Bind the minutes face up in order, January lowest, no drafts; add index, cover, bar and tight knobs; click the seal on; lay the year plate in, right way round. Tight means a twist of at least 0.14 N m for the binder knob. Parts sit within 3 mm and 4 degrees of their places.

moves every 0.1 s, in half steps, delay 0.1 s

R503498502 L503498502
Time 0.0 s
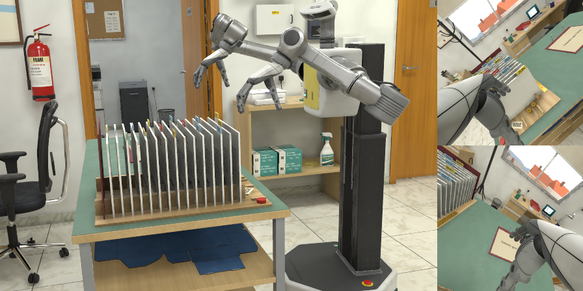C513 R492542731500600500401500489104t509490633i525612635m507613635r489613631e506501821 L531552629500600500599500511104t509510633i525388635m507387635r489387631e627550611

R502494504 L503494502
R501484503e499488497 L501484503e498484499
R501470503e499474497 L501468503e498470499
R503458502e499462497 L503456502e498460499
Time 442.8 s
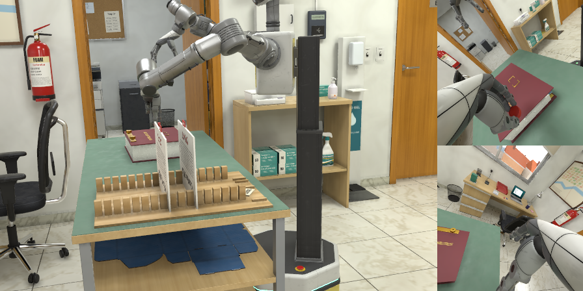C513 R436521819500600500402500520104t509490633i525612635m507613635r489613631e478480899 L433575717500600500503500400019t515472635i525435635m507438635r488453560e507497668

Re498504496 L428508581500562500500t499481495e368564580
L427508579499564502500t499481495
L428510577499564502500t499481495
L435514574497560501500t499481495
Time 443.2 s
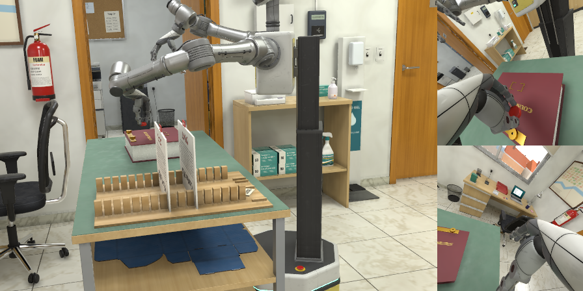C513 R436521819500600500402500520104t509490633i525612635m507613635r489613631e478480899 L416577734500600501456501410019t515472635i525435635m507438635r488453560e480511684

L441518569497554501500t499481495
L455524552498540503500t499481495
L478530529498522503500t498481495
L496528509t498481495
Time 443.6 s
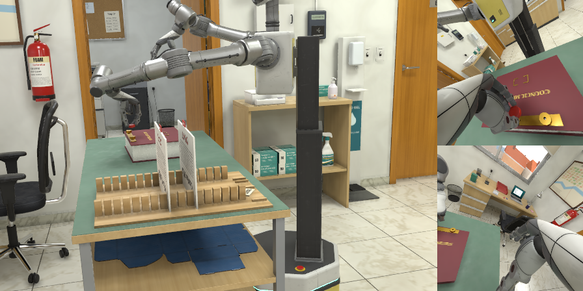C513 R436521819500600500402500520104t509490633i525612635m507613635r489613631e478480899 L403582748501600501425501433019t515472635i525435635m507438635r488453560e460518708

L503518499499502502500t498484496i499507498m500507497
L503508499t498486496i499506498m500506497
Lt498486496
Lt497486496
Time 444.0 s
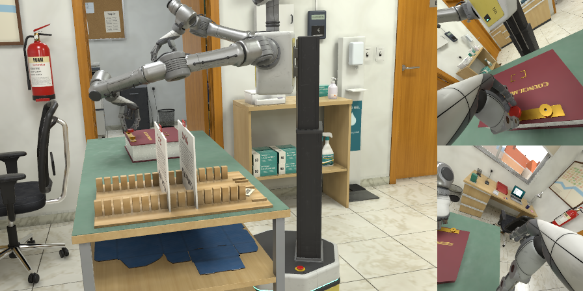C513 R436521818500600500402500520104t509490633i525612635m507613635r489613631e478480899 L402587749500600500423500436019t515472635i526435635m507438635r488453560e458521711

Lt498486496
Lt497486496
Lt497486496
Lt497486497
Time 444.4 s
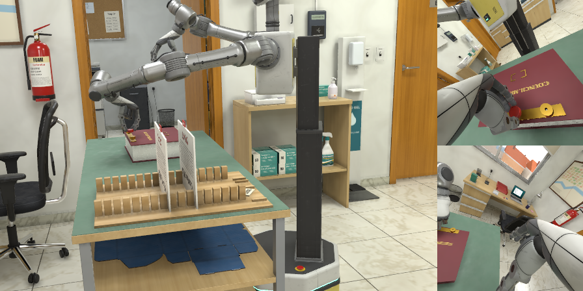C513 R436521819500600500402500520104t509490633i525612635m507613635r489613631e478480899 L402587749500600500423500436020t515472634i525435635m507438635r488453560e458521711

Lt497485497
Lt497485497
L507498504t497485497
Lt497485496
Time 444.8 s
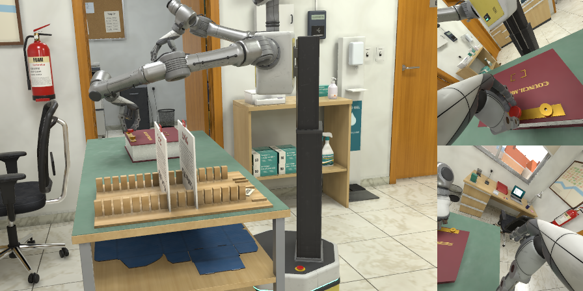C513 R436521819500600500402500520104t509490633i525612635m507613635r489613631e478480899 L402587749500600500423500436020t515472635i525435635m507438635r488453560e458521711

Lt497485496
Lt497485496
Lt497486496
Lt497486496
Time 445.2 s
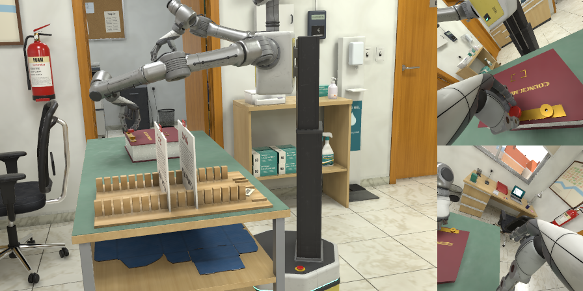C513 R436521819500600500402500520104t509490633i525612635m507613635r489613631e478480899 L402587749500600500423500436020t515472635i525435635m507438635r488453560e459521711

L502508504t497486496
L501518506t497486497
L504518505t497485497
L503512502t497485497
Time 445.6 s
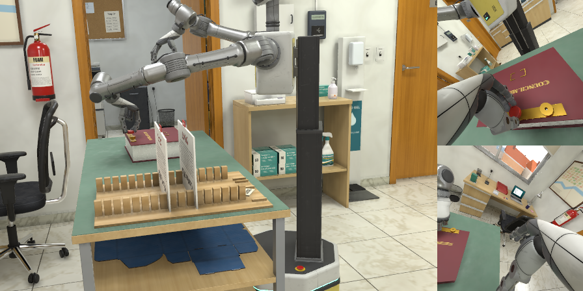C513 R436521819500600500402500520104t509490633i525612635m507613635r489613631e478480899 L402589749500600500423500436020t515472634i525435635m507438635r488453560e458522712

L503506502t497485496
L504502505t497485496
L502500504t497485496
Lt497485496m500505498
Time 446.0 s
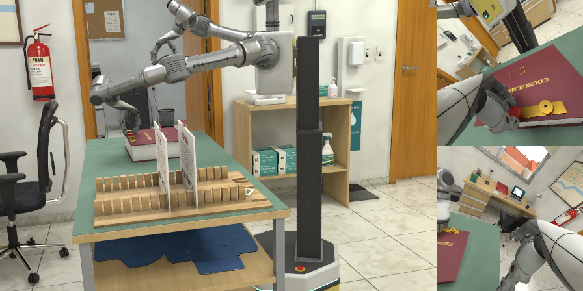C513 R436521819500600500402500520104t509490633i525612635m507613635r489613631e478480899 L402591750500600500423500436020t515472635i525435635m507438635r488453560e458523713

L503498499t497486496
Lt497486496
L504498498t497486496m499506497
L506498499t497486496
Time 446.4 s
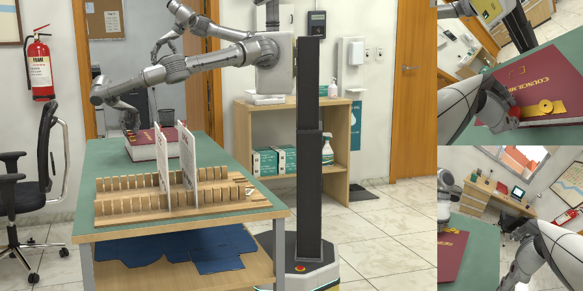C513 R436521819500600500402500520104t509490633i525612635m507613635r489613631e478480899 L401592750500600500423500436020t515472634i526434635m507438635r488453560e458523713

Lt497486497
L506496502t497486497
Lt497486497
L505498503t497486497
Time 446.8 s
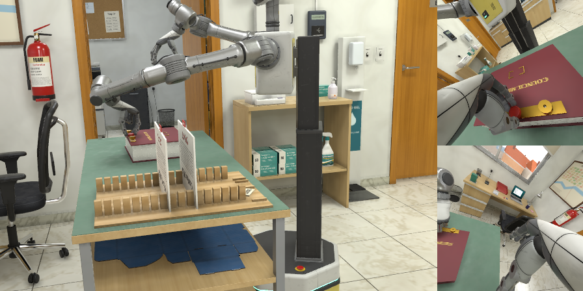C513 R436521819500600500402500520104t509490633i525612635m507613635r489613631e478480899 L402592749500600500423500436020t515472635i525435635m506438635r488453560e458523712

Lt497486496
L504498505t497485496
Lt497485496
L502498504t497485496
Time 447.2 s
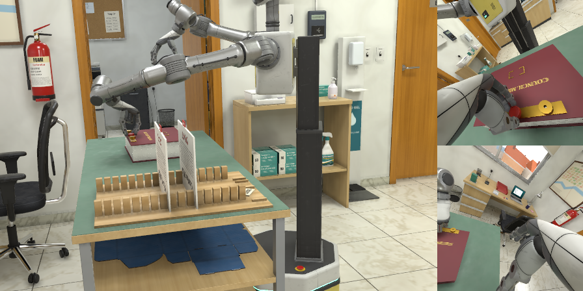C513 R436521819500600500402500520104t509490633i525612635m507613635r489613631e478480899 L402592750500600500423500436020t515472634i525435635m506438634r488453560e458523712

L503498502t497485496
L503500499t497486497
Lt497486497
Lt497486497
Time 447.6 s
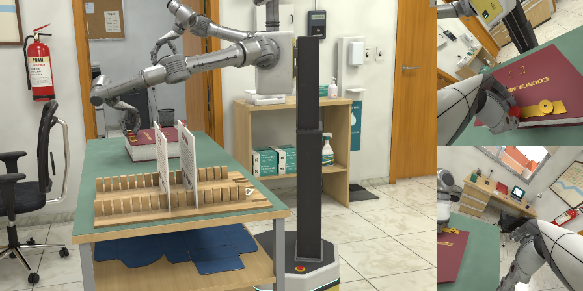C513 R436521819500600500402500520104t509490633i525612635m507613635r489613631e478480899 L402592750500600500423500436020t515472634i525434635m506438635r488453560e458524713

L504498501t497486496
Lt497486496
Lt497484496i499507498
L502502501t497479494i498510497m500509496
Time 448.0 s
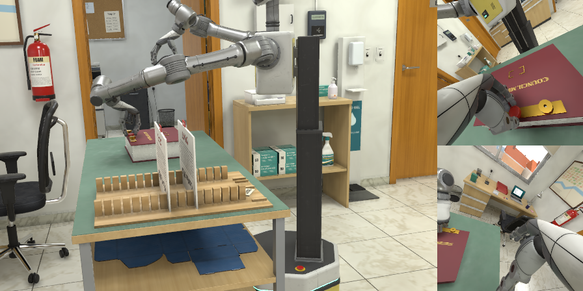C513 R436521819500600500402500520104t509490633i525612635m507613635r489613631e478480899 L402592750500600500423500436020t515472634i525434635m506438635r488453560e458524713

L502508501t497478494
L502510501t497477493i498511496m500510496
L502514501t498474492i498513495m499511495
Lt498472491i498514495m499512495
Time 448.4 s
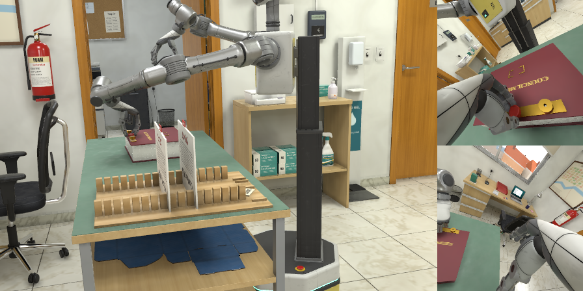C513 R436521819500600500402500520104t509490633i525612635m507613635r489613631e478480899 L401593750500600500423500436019t515471634i525434635m507438634r488453560e458524713

Lt498470490i498514495m499512495
L503504499t498470490
L503496499t498471490
L503492499t498471490i497514495
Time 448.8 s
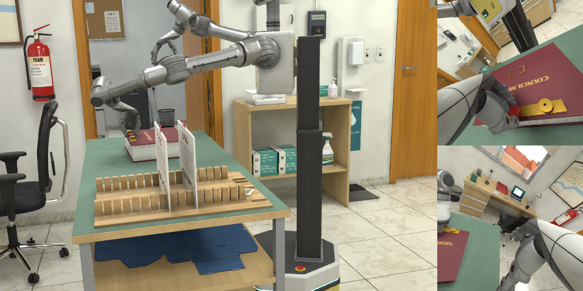C513 R436521819500600500402500520104t509490633i525612635m507613635r489613631e477480899 L401593750500600500423500436018t515471634i526435635m507439634r488453560e458524714

L504488501t498471490m499513494
Lt498474491i497514495m499512494
Lt497478493i497512496m499510495
Lt497475492i497513495m499511494
